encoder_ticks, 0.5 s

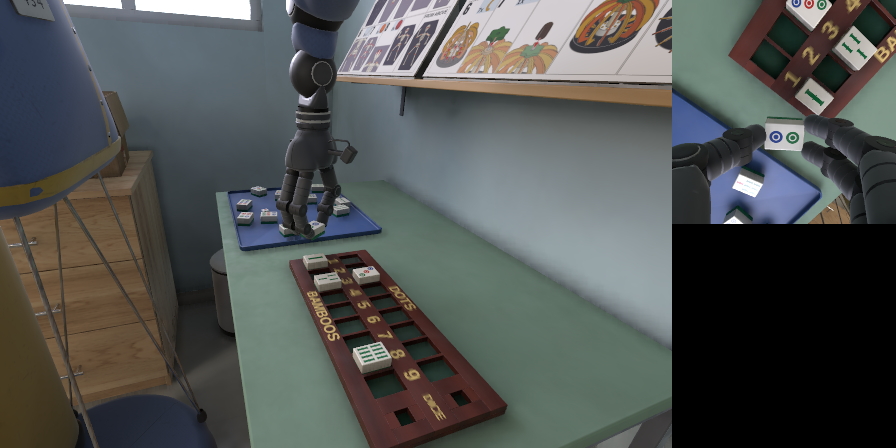R joints 103 26 -114 131 -69 -4 -28, 529 -63 880, 1 0 -100, -77 -64 -1, 36, tips 0 -29 176, 15 29 178, -15 29 178. Torso joints 691. Camera 406 -655 1141, 25 88 -40, 96 -26 3
3217,2348,751,3540,1263,2006,1732,36,0,-29,176,15,29,178,-15,29,178,691

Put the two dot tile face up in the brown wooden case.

3218,2416,745,3504,1254,2018,1863,21,0,-24,175,15,25,177,-15,25,177,691
